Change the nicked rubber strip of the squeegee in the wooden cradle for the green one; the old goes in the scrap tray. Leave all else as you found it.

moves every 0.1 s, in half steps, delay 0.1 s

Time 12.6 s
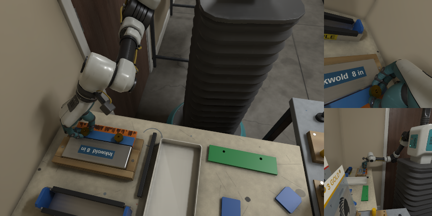C555 R438639326500600500418500443017t516530624i523563625m505561624r490540562l479540557e476597419

R502496500500456500500t501527489m500487494r500500497l500500498
hold
Ri498484494r500501497l500501498
hold
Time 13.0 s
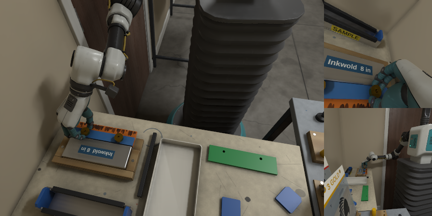C555 R438639326500600500441500419017t516530624i523564625m505561625r491540559l479540554e468590426

hold
Rt500514496i499492498m501494498
Rt501500500i499500500m500499500r500499501l500499501
Rt500498500i500502500m500502500
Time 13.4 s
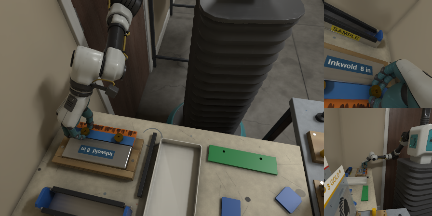C555 R438639326500600500441500419017t516530624i524564625m505561625r491541557l479541552e468590426

Rt500496500i500504500m499504500
Rt499492500i500509500m500510500r500500502l500500502
Rt499492500m501511500l500500503
Rt499495500i500504500m501507500r499501504l500500503
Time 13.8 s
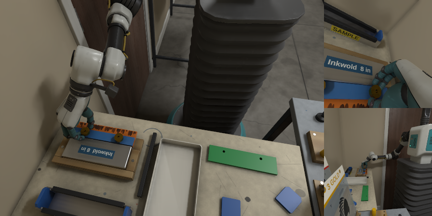C555 R438639326500600500441500419028t516525624i524569626m505566625r491540559l478540554e467590426

Rm501502500r500500504l500500503
R500496492r500499503
R496498480r500500502l500500502
R488498480t500501500r500500502
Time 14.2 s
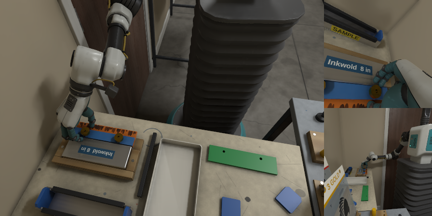C555 R438639326500600500441500419038t515520624i524573626m506573625r490540563l478540557e468591425

R478498492l501500501
R472496498r500500502
R468496489t499505500
R474496476t498508500l500499501
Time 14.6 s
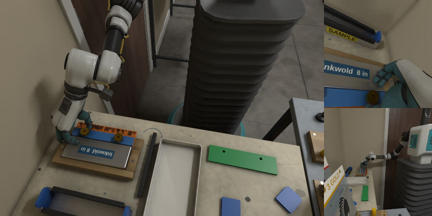C555 R434639324500600500441500419044t516515625i524573626m506573625r490540565l479540559e468590422

R487496462t499512499
R509496454t503513499
R535496455t506513499
R552496477t509508500
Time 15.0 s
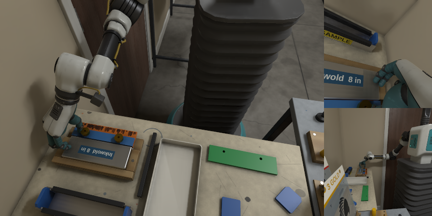C555 R430639319500600500441500419038t508520624i524573626m506573625r490540566l479539560e470592415

R556498515t508501501
R533496541t502496501
R501498548t499494501
R477496536t498494500
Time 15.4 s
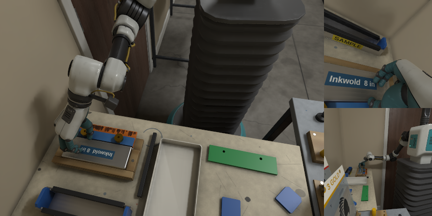C555 R439639318500600500441500419031t517527624i524573626m506573625r490540566l479539560e473595417

R466498521
R466498505t496498500
R466498489t494503500
R474496476t494508499
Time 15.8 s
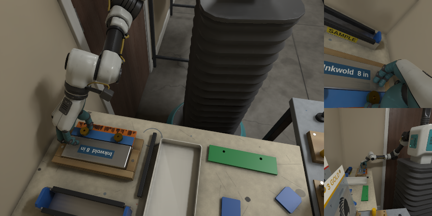C555 R435639324500600500441500419044t519514625i524573626m506573625r490540566l479539560e468591422

R485496462t495512499
R507496454t500514499
R533494455t505514499
R552496477t508510499
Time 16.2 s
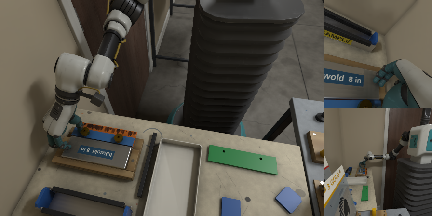C555 R430639319500600500441500419040t506518624i524573626m506573625r490540566l479539560e470592415

R558498511t510502500
R535498539t505497501
R501496546t501494501
R475496536t499494501
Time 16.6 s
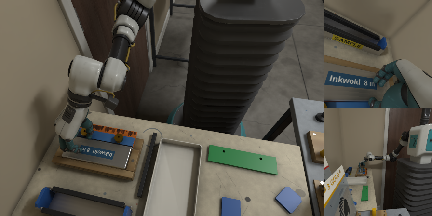C555 R439639319500600500441500419031t516527623i524573626m506573625r490540566l479539560e473595417

R466496521t498495501
R466498505
R466498489t494502500
R474498474t494507499
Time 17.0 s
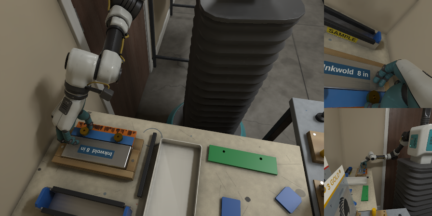C555 R434639324500600500441500419044t519514625i524573626m506573625r490540566l479539560e468590422

R485496462t496511499
R507496454t500513499
R533494455t505513499
R552496475t508510499
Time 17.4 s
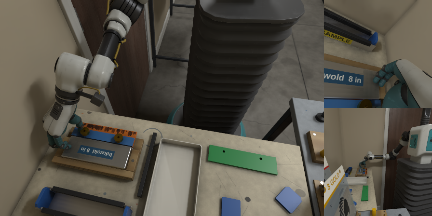C555 R430639319500600500441500419041t507517624i524573626m506573625r490540566l479539560e470592416

R558498509t511503500
R535498539t508498501
R503496544t502495501
R477496536t499494501
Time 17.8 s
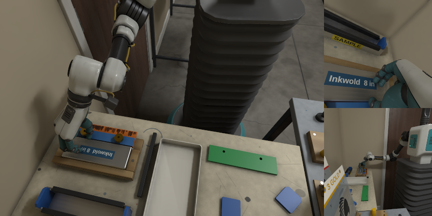C555 R439639319500600500441500419031t516527623i524573626m506573625r490540566l479539560e473595417

R466498523t497494501
R464498507t494495501
R464498491t491500500
R472498474t491506499
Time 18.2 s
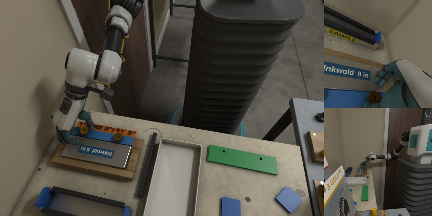C555 R435639324500600500441500419044t521514625i524573626m506573625r490540566l479539560e468590422

R485498462t494511499
R509496454t499513499
R535494455t504513499
R552494475t508510499
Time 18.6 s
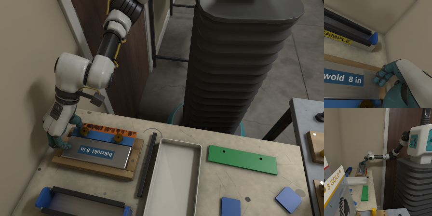C555 R430639319500600500441500419041t506517624i524573626m506573625r490540566l479539560e470592415

R558496509t512503500
R535500539t509497501
R501498546t503495501
R475496536t500494501
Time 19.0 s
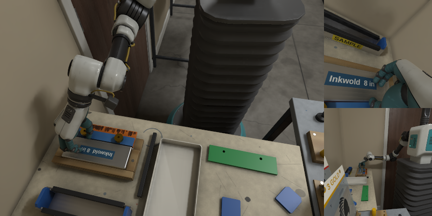C555 R439639319500600500441500419031t516527623i524573626m506573625r490540566l479539560e473595417

R466496521t497494501
R464498507t494496501
R466498491t491501500
R474498474t491507499
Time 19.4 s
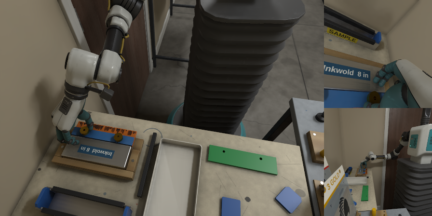C555 R435639324500600500441500419044t520514625i524573626m506573625r490540566l479539560e468590422

R485496460t495510499
R507494454t500512499
R533494455t505512499
R552496475t508509500
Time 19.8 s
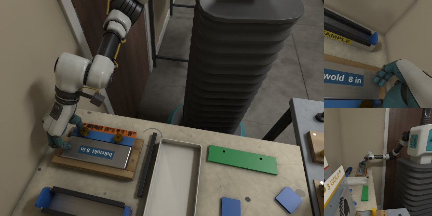C555 R430639319500600500441500419041t506517624i524573626m506573625r490540566l479539560e470592415

R558498509t511503501
R537498539t509497501
R503496546t503495501
R477496536t500494501
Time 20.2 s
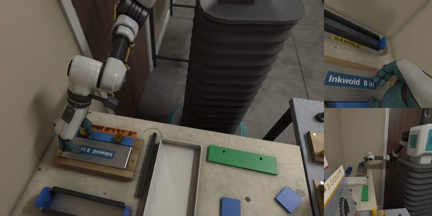C555 R439639319500600500441500419031t516527624i524573626m506573625r490540566l479539560e473595417

R466498521t498495501
R464498507t494496500
R466498491t491501499
R472498476t491507499
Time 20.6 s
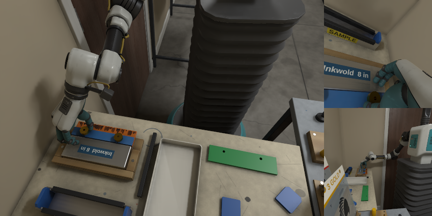C555 R435639324500600500441500419044t521514625i524573626m506573625r490540566l479539560e468590422

R485496462t494511499
R507494454t499513499
R535494453t504513499
R552496475t507509500
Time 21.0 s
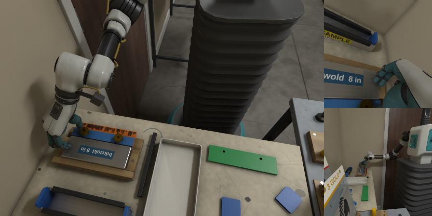C555 R430639319500600500441500419040t506518624i524573626m506573625r490540566l479539560e470592416

R558498509t510502501
R535496545t506499501
R505492564t503495501
R489494556t500495501
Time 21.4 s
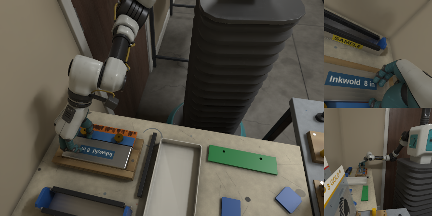C555 R440639319500600500441500419032t515526624i524573626m506573625r490540566l479539560e473595418

R492496530t499495500
hold
R504496498t499499500
hold
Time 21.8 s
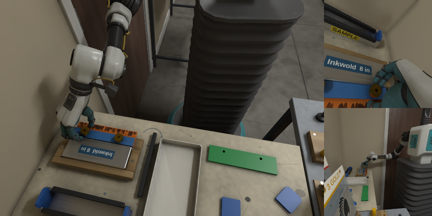C555 R438639327500600500441500419037t515521624i524573626m506573625r490540566l479539560e467590426

Rt500505500i500495500m500495500
R502496500500498500500
Rt500505500i500494500m500495500
R502496498500496500500t500504500i500494500m500495500
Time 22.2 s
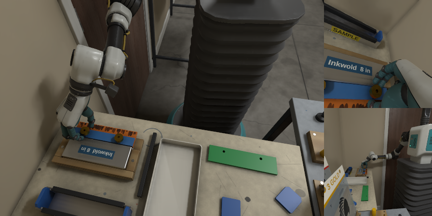C555 R438639326500600500441500419031t515524624i524569626m506569625r490540566l479539560e467590426

Rt500504500i500494500m500495500
R502498500500496500500t500504500i500494500m500495500
Rt499500500i500499500m500495500
R504498500500496500500t500502499i500498499m500499499
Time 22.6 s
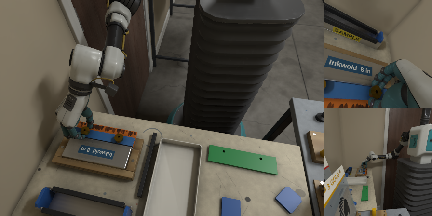C555 R438638326500600500443500418022t515527625i524564626m506564625r490540566l479539560e467589426

R504498500500494500500t500508498i499494498m500497498r500501499l500500499
R502498500500482500500t501514497i499492498m500495498r500500497l501500497
R502496502500466500500m500495498
R502496502500444500500m500495498r500500497l501501497
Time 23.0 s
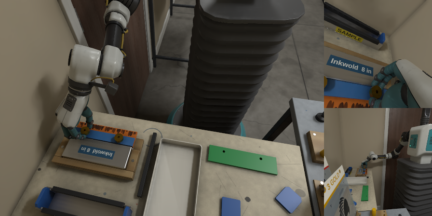C555 R438639326500600500448500415019t515528624i524563626m506563625r490540565l479539559e465588427

R502496500500428500500i498492498r500500497l501501497
R502496500500422500500t502513496i498491497m500493497r500500497
R502494500500424500500t502515495i498490497m500492497r500500497l500500498
R502492500500430500500t502516495r500500497l500500498
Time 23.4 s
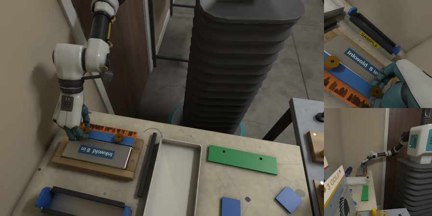C555 R438638326500600500489500401019t515529624i524563626m506563625r491540561l480540555e457579428

R502490500500438500500l500500498
R502490500500456500500r499501498l500501498
hold
hold
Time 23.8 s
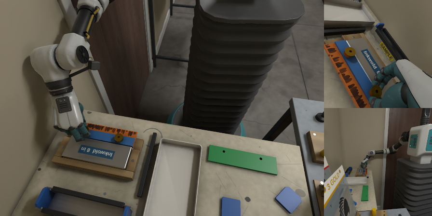C555 R438638326500600500530500404018t515529624i524562626m507563625r490540558l479540552e454574423

Rr500501499l500501499
Rt502511497i498492497m499495498
Rr500501499
Rr500501499
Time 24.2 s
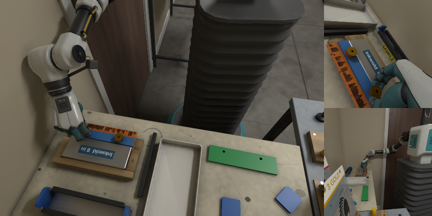C555 R438638326500600500532500405018t515529624i524562626m506563625r490541557l478541551e454574423

Ri499492498
R504494500
hold
R502496500t501513496r500501499
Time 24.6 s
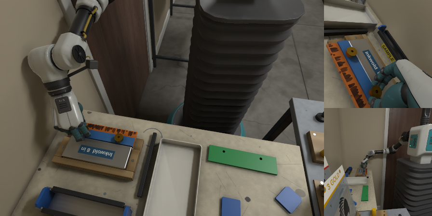C555 R438637326500600500532500405019t516529624i524562626m506562625r490542556l478541551e454574423

Rm500495498
Ri498491497
R502492500t501514496m500494498
R502484502498506500500
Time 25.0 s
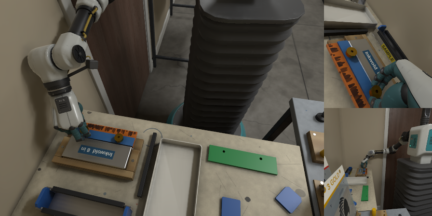C555 R438637326500600500532500405018t516529624i524562626m506562625r490543556l478541551e454574422

R504478506500516500500
R504484514500536500500t501515496
R506492520500552500500
R506496522500560500500i498490497
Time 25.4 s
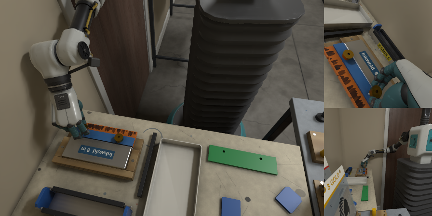C555 R438635327500600500521500402018t515529624i524562626m506562625r490543556l478541551e452571426

R506496522500562500500t502516495m500493497
R506498522500566500500
R506498524498572500500
R506498526498578500500
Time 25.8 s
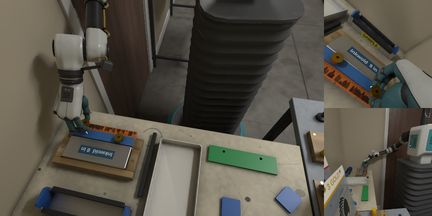C555 R439635331500600501480500402018t515529624i524562626m506562625r490543556l478541551e452569434

R506498526500580500500
R506498526500582500500
R506496526500584500500
R504498526500582500500
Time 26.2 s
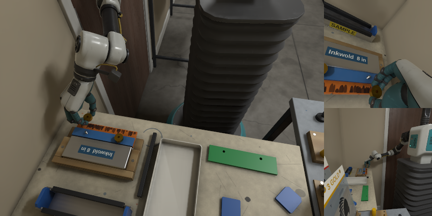C555 R439635337500600500432500426018t515529624i524562626m505562625r490543556l478541551e459579436

R506498526502582500500
R504510524502574500500
R504530518502560500500
R504550512502538500500
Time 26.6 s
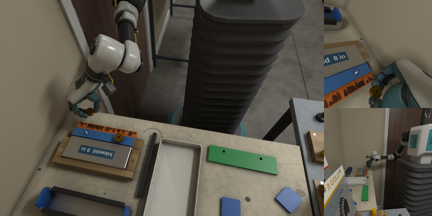C555 R440635342500600499404500471018t515529624i524562626m505562625r490543556l478541551e472594430

R504554506502518500500
R504546502
R502534500
R502522498
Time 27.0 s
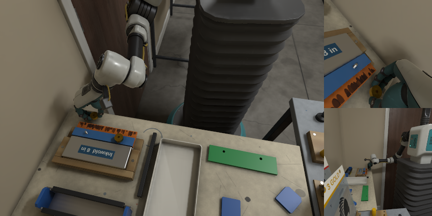C555 R440646344500600500401500489018t515529624i524562626m506562625r490543556l478541551e481601426

hold
R502500500
hold
hold
Rt500509498i499494498m500496499
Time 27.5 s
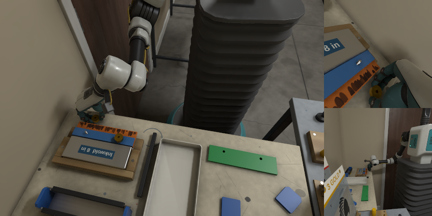C555 R440649344500600500401500489018t515529624i524562626m505562625r490543556l478541551e482602426

Rt500501500i500499500m500499500
Rt500498500i500502500m500502500
Rt500497500i500504500m500504500
Rt500492500i500512500m500510500r500499502l500499501
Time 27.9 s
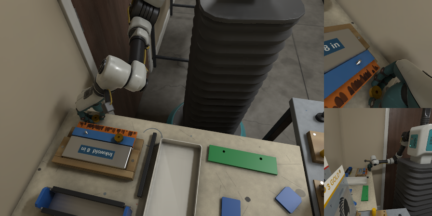C555 R440649344500600500401500489021t515527624i524563626m505563625r490543556l478541551e482602426

Rt500492500i500512500m500510500r500498504l500499503
Rt500494500i499511499m501506500r500498507l500499503
Rt500499500i499506499l501499506
Ri500501500l500500504
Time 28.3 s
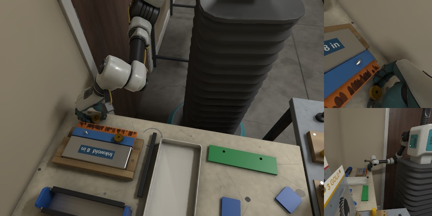C555 R440649344500600500401500489040t515519624i524575625m506573625r490541560l478540553e482601426

Ri500497500r500500502l500500503
R502490500r500500502l500500502
R502472500t500501500i500497500
R502452498r500500502
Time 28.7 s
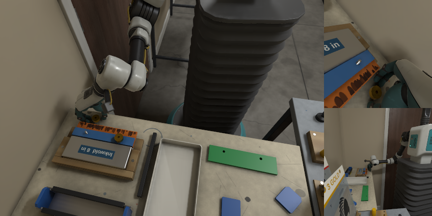C555 R440648344500600500401500489039t515520624i523575625m506573625r490541564l478540558e482601426

R504436496
R516438484500502500500l501499501
R539452465500506500500
R561470445500510500500
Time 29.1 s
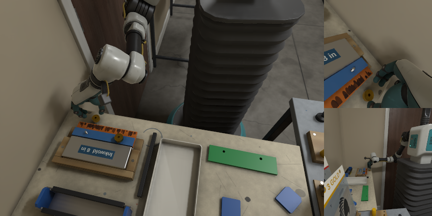C555 R441638343500600500401500489038t515520624i524573625m506573625r490540566l479539559e478599425

R577480429500512500500
R583486423500514500500
R583490423500514500500
R571492435500514500500
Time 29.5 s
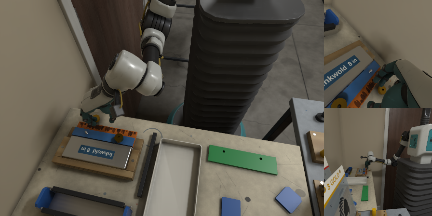C555 R454634330500600500400500497038t515520624i524573625m506573625r490540566l479539560e496606408

R549496457500518500500
R526502478500526500500
R510506492500532500500
R502508500500532500500
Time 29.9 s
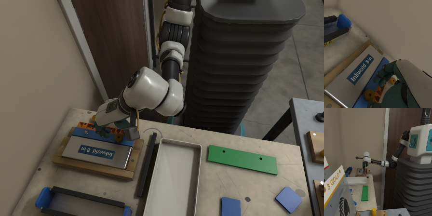C555 R465634321500600500400500510038t515520624i524573625m506573625r490540566l479539560e509606394

R502512502500526500500
R502516502500516500500
R504520502500508500500
R502518502
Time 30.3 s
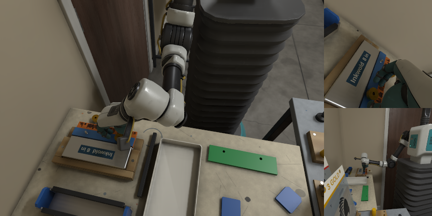C555 R465637320500600500404500527038t515520624i524573625m506573625r490540566l479539560e510604390

R502510502
hold
hold
hold
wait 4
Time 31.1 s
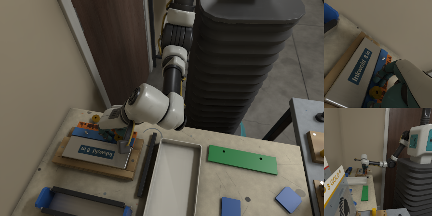C555 R465639320500600500404500528038t515520624i524573625m506573625r490540566l479539560e511604390

R504496502t500505500i500496500m500495500
R506496500500498500500
R506496500500496500500t500505500i500496500m500495500
Rt500504500i500496500m500495500
R504496502500496500500t500504500i500496500m500495500
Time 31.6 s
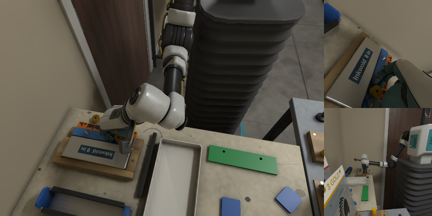C555 R465639320500600500404500527028t515526624i524569625m506568625r490540566l479539560e511604390

Rt500504500i500496500m500495500
Rt500505500i500496500m499500500
R502498502500494500500t500499500i500496500
R502498502500478500500t500505499i500498500m500496499
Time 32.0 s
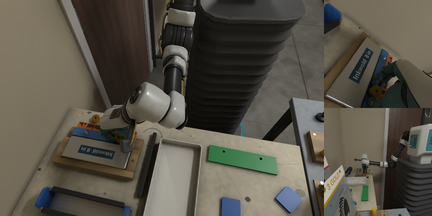C555 R465639320500600500403500525022t515529625i524565625m506566626r490540566l479539560e511605390

R502498502500456502500t501516495i499493498m500490497r500500498l500500498
R502496502498432500500t502525491i498490496m500488495r500500497l500500497
R502496502498412500500t501522492l501500497
R502496500498400500500t501522493i499489497m500489496r500500497l501500497
